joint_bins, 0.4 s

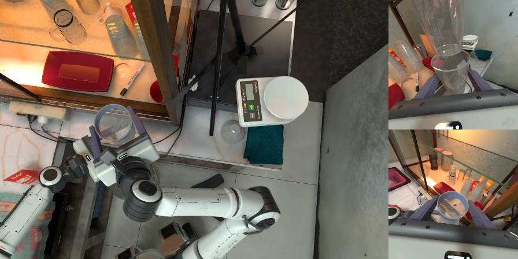R joints -16 130 72 100 -80 85 -132, 474 -263 415, 83 -1 -56, -1 -100 0, 93. L joints 135 -6 -133 79 -123 -29 -100, 473 -268 201, 8 -93 -37, -100 -9 0, 82. Torso joints 369. Camera 225 -353 1136, 18 -10 -98, -50 -87 0

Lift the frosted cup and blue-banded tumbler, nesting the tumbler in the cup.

128 114 120 159 119 119 144 182 128 128 128 128 128 128 128 159 128
